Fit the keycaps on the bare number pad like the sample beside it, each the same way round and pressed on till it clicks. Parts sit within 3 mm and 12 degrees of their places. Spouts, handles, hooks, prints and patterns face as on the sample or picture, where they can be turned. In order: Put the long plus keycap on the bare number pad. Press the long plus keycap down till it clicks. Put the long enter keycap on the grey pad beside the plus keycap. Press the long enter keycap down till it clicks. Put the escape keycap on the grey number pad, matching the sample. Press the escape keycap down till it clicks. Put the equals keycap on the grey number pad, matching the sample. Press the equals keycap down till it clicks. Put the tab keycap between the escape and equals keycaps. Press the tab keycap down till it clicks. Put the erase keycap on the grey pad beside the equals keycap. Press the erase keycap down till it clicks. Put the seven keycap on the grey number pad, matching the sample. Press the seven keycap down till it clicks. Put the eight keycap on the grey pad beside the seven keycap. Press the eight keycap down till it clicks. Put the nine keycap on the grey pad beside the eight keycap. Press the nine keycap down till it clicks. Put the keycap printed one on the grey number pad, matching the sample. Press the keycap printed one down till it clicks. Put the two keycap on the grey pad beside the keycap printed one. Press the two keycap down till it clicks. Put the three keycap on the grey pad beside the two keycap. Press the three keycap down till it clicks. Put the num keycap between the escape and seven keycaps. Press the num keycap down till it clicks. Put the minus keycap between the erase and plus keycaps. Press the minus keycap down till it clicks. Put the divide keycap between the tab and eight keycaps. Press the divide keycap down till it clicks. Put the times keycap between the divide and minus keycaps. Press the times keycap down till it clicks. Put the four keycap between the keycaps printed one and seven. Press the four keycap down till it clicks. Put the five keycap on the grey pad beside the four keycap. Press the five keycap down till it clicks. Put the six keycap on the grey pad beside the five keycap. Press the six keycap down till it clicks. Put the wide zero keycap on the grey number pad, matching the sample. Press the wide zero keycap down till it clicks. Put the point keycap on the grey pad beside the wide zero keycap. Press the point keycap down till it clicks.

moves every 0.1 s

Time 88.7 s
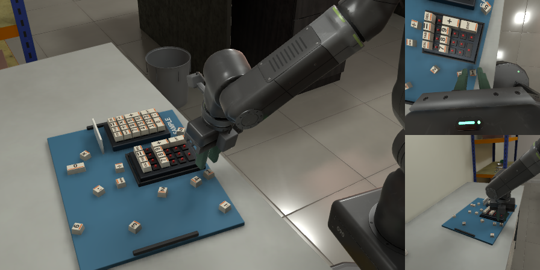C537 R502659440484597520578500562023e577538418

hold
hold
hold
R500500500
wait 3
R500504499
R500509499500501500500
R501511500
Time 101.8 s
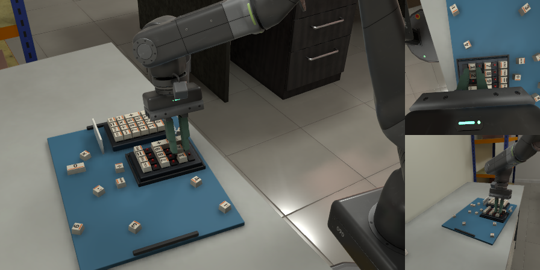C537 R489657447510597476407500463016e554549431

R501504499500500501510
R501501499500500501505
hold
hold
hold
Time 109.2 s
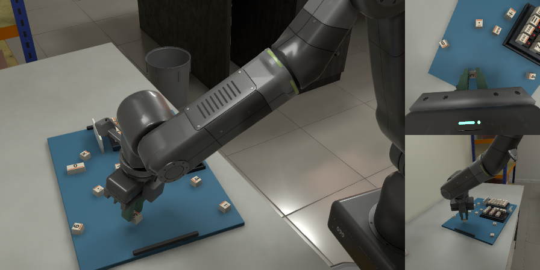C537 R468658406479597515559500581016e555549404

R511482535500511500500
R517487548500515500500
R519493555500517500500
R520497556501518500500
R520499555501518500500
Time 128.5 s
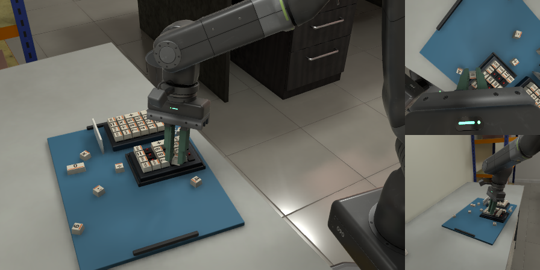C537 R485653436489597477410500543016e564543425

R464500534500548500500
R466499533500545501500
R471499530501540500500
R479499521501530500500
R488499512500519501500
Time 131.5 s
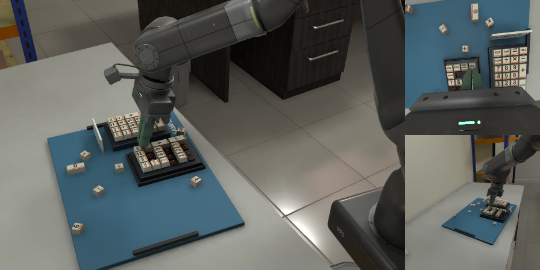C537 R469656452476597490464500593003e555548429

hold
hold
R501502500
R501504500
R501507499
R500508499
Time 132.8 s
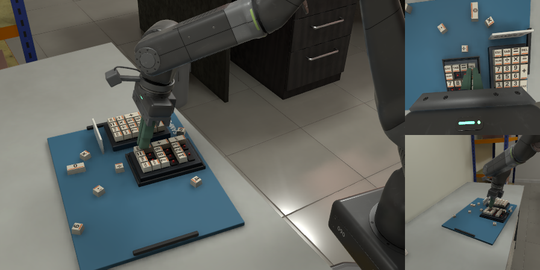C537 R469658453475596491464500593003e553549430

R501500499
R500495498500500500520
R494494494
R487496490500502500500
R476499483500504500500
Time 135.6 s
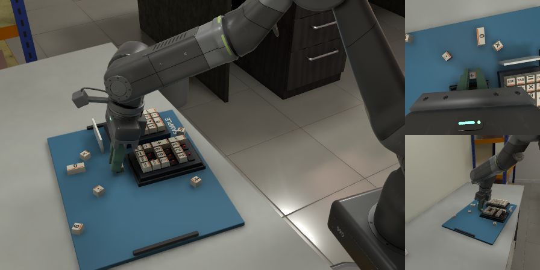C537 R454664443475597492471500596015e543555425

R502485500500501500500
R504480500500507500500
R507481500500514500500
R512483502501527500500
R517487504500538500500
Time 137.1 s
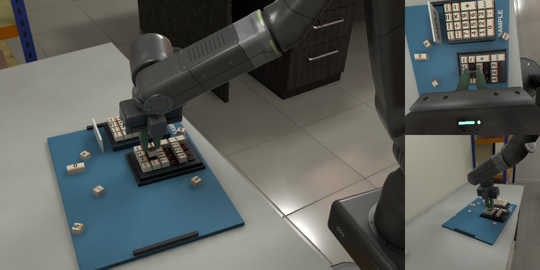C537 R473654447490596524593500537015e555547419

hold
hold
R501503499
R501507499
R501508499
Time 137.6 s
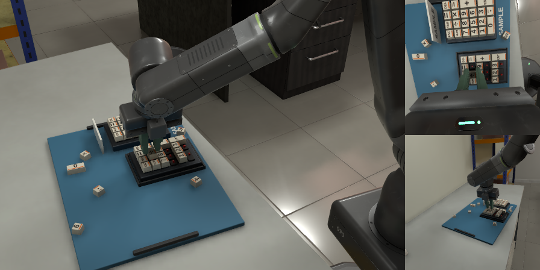C537 R473656446490596524593500537015e554548419

R501506500
R501504500
R501502500500501500510
R501501500500501500505
hold
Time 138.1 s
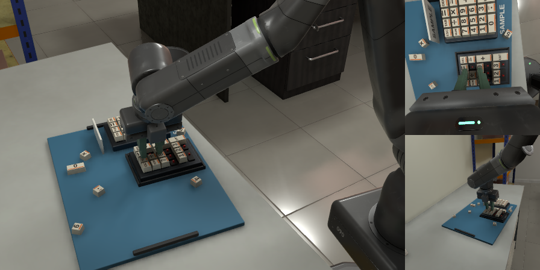C537 R473658446491596524593500536023e553548419

hold
hold
hold
R501497499
R501494499500500500486
hold
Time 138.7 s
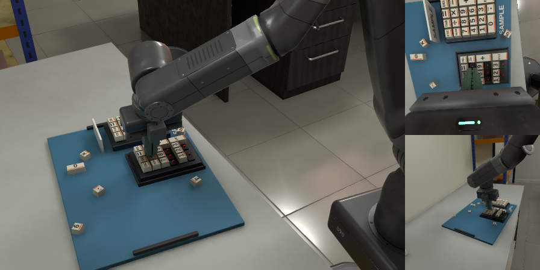C537 R473657446491597524593500536002e554548419

hold
R501499500
hold
R501501500
R501504500
R501507500
R501508500
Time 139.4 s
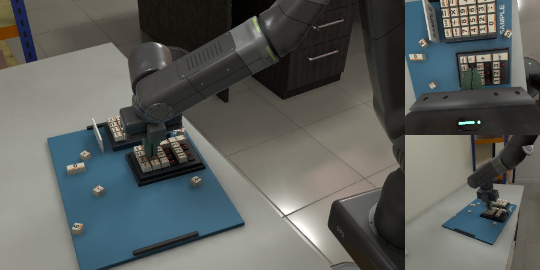C537 R473658446490596525593500537002e553548419

R501511500
R501514501
hold
hold
R501510500
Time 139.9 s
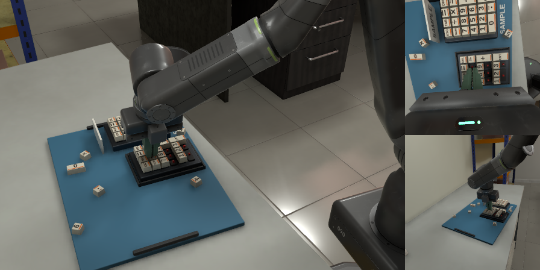C537 R473658446490596525593501537002e553549419

R501506500
R501500500
R500494500500499500521
R494486502500497500500
R485480504500493500500
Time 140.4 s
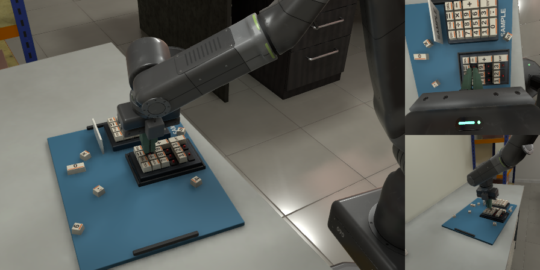C537 R472655447490597524592500538002e554548419

R469479507500487500500
R456480510500483500500
R449483513500481500500
R449488513500480500500
R453505511500481501500
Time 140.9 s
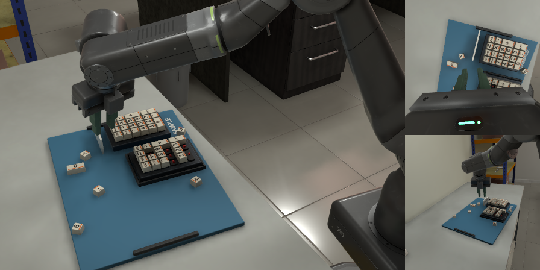C537 R447646453483597519574500567023e543555422

R458523509500483501500
R470531507500487501500
R482530505500492501500
R493517502
R499506500
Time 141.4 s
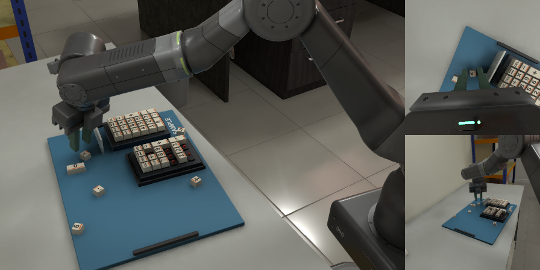C537 R435659456480597516562500578023e529567425

R501499499500500500500
hold
hold
R502504499
R502508499500501500500
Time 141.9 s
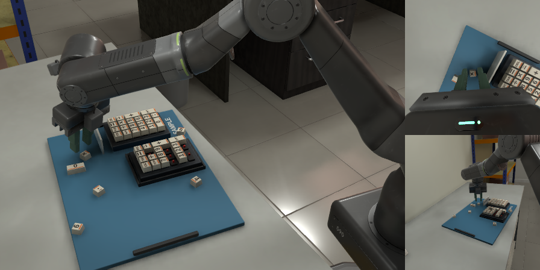C537 R435661456480597516562500578023e529567425

R501509499
R501507499
R501505500
R501502500
hold
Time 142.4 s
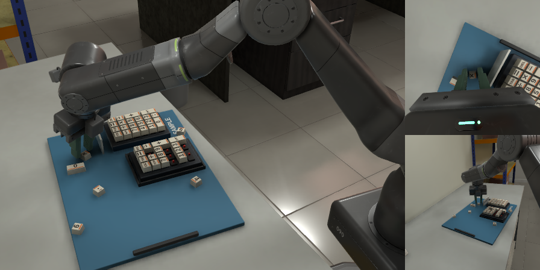C537 R435664456480597516563500578023e528568425

R501499499500500500489
hold
hold
hold
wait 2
R501489500
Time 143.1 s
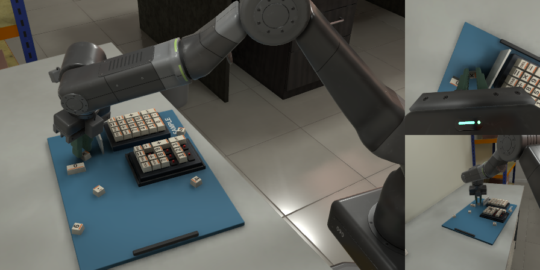C537 R435664456480597516563500578016e528569425

R503479500500501501500
R509472499500503501500
R517473497500506500500
R531477495500512500500
R544483494500517500500
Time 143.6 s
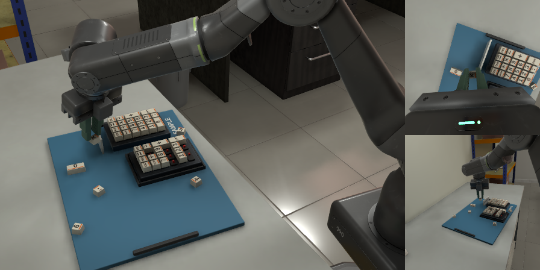C537 R444651454482597518573501569016e536560424

R550491494500520500500
R550500494500520499500
R547506494500519499500
R542507494500516499500
R531506496500512500500
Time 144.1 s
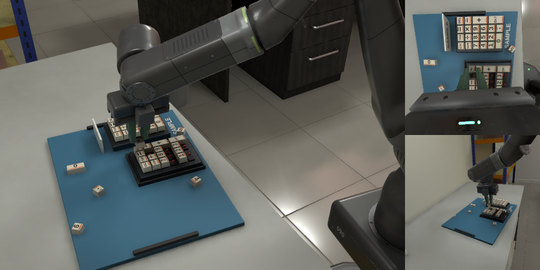C537 R468652451489597523591500541016e551549421

R519505497500508500500
R509503498
hold
R502499500
hold
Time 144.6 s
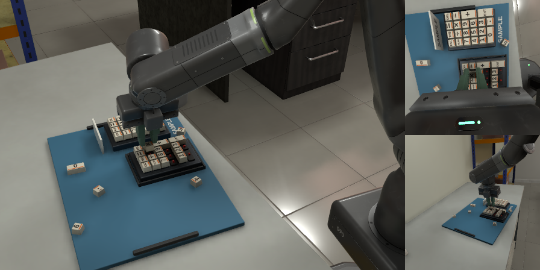C537 R472654451490597524593500537016e554548421

R501500500
R501503500
R501506500
R501507500
R501507500
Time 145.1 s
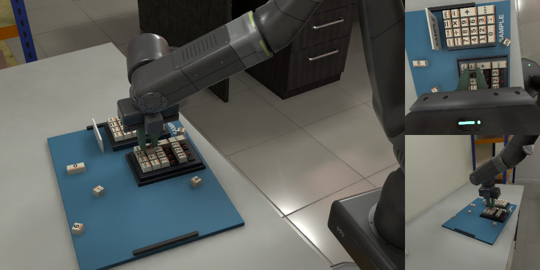C537 R472656451490597524593500537016e553549421

R501505499
R501503499500500500510
R501501500500500500505
hold
R501499500
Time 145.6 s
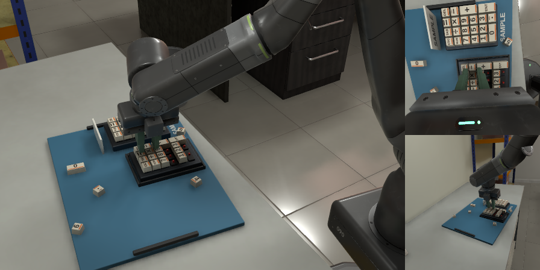C537 R472658451490597524593500537021e552549421

hold
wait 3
R501496499
R501494499500500500486
hold
R501498500
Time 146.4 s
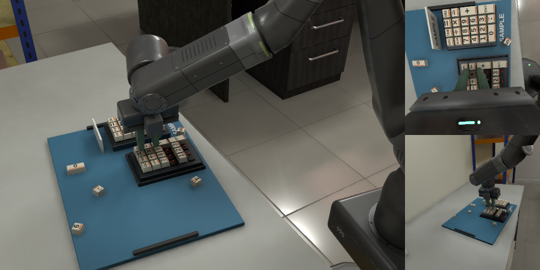C537 R472656451491597524593500537021e552549421

hold
hold
hold
hold
R501502500
R501505500
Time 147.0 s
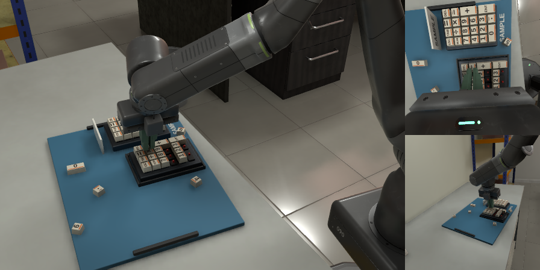C537 R472657451491597524593500537003e552549421

R501507500
R501508500
R501511500
R501513501
R501513501
hold
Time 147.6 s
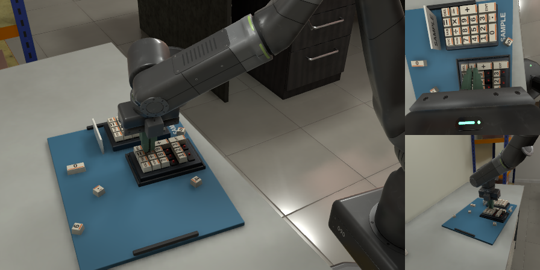C537 R472658451490597524593501537003e551549421

hold
R501510500
R502506500
R502500500
R503495499500501500520
R507492497501507500500
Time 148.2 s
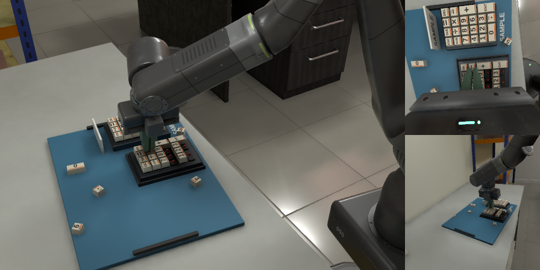C537 R472657451490597524594500535006e552549421

R513491493501515500500
R523494486500528500500
R533495481500539500500
R537499478500544500500
R537504477500545500500
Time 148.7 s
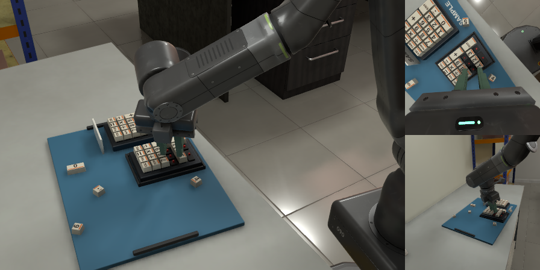C537 R485655443504597526598500483023e557546417

R535507478500543500500
R531508481500539500500
R523508486500529500500
R514506491499518500500
R507503495499508500500
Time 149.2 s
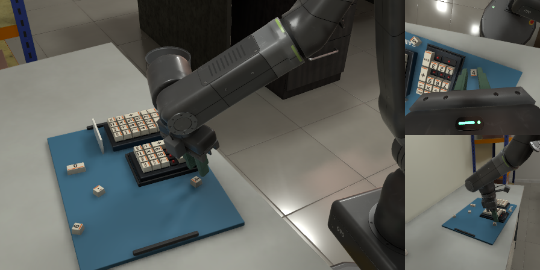C537 R498659434518597518570500428023e560545415

hold
hold
hold
R500504500500501500500
R500509500
R501511500
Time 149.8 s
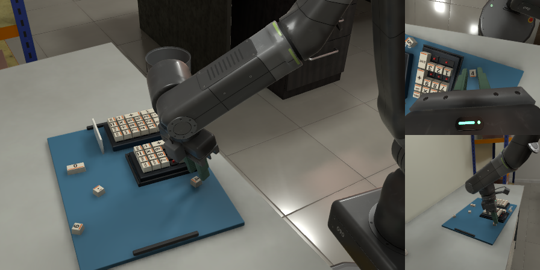C537 R498661434519597518569500428023e558546415

R501509500
R501505500
R501502500
hold
hold
R501499500500500500490
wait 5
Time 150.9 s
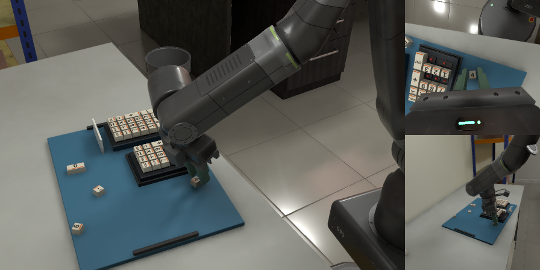C537 R499664434519597518569500428023e557547415

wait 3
R500500500500500500497
hold
hold
R501500500
R501499500
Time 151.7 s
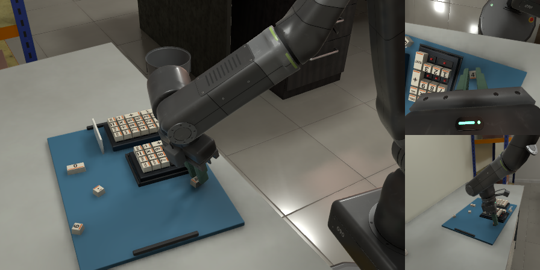C537 R499664434519597518569500428016e556547415

R501492500
R501485500500499500500
R499481501500493501500
R498481503500484500500
R495483506500470500500
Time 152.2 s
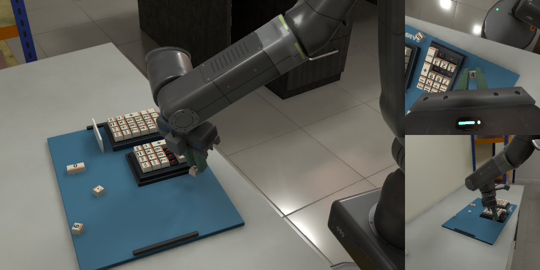C537 R497656435516597521580500440016e561544415

R491487507500457500500
R490492508500451500500
R489497507500450500500
R490499507500450500500
R489499506500450501500
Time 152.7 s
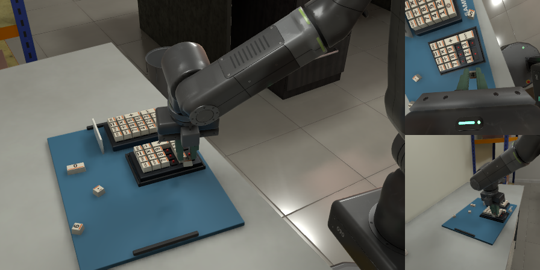C537 R492653439494597525597500526016e568542416

R490499505500451501500
R490500504500451500500
R490499504500450500500
R491500504500450500500
R492500503500451500500
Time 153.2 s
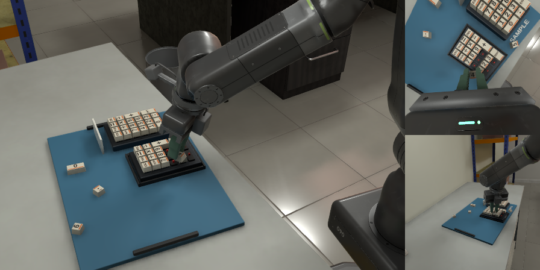C537 R487654441477597512547500588016e571540419

R492499502500452500500
R494499502501454500500
R495499502501458501500
R497500501500468500500
R498499500500479500500
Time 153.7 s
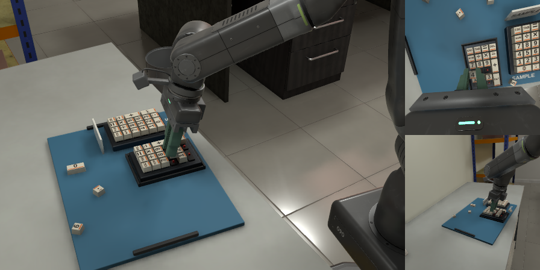C537 R483654442476597492469500595016e569541424

R499499500500490500500
R501499500500497500500
hold
hold
R501504500
R501509500500499500500
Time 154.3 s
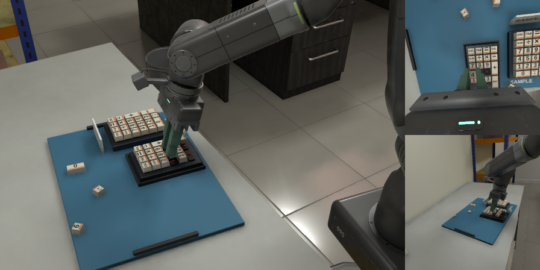C537 R483654442476597491464500593016e567542424

R501510500
R501508500
R501505500
R501503500500500500505
R501501500
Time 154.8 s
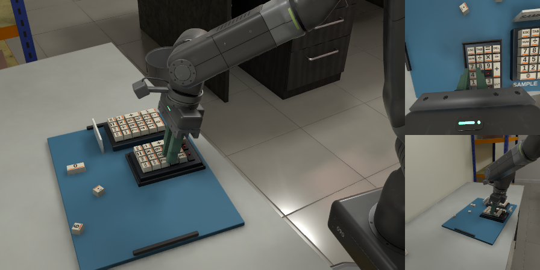C537 R483658442476597490463500593016e565543425

hold
hold
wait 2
R501496500
R501493500500500500486
R501494500
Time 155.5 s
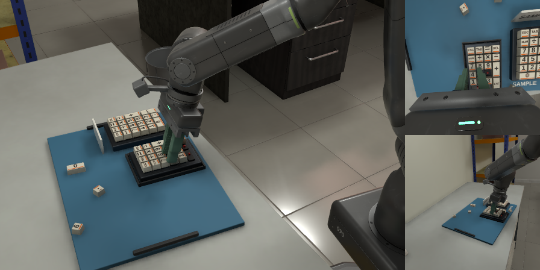C537 R483657442476597490463500593021e566542425

hold
hold
hold
R501501499
R501504499
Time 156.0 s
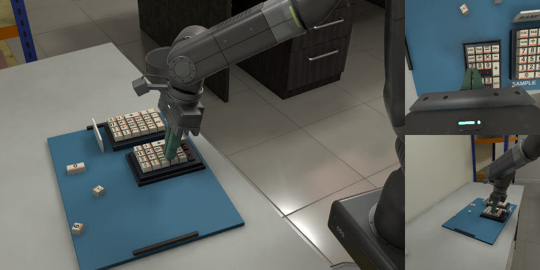C537 R483657442476597490463500593003e566542425

R501507499
R500509500
R500511500
R500514499
hold
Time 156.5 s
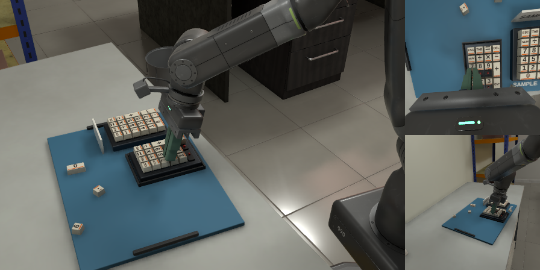C537 R483658442475596490463500593003e565543425

hold
R500510500
R501506500
R501500500
R501494501500500500520
R502490506501503500500
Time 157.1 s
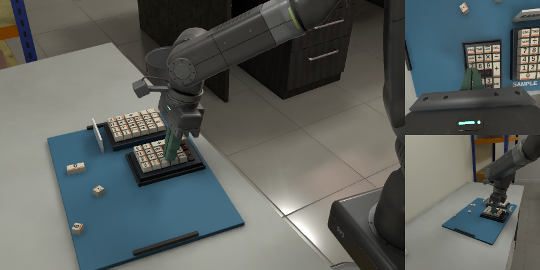C537 R483658442476597490463501593003e566543425

R503488514501507500500
R504489527500514500500
R505492538500519500500
R506498544500522500500
R505505544500522501500
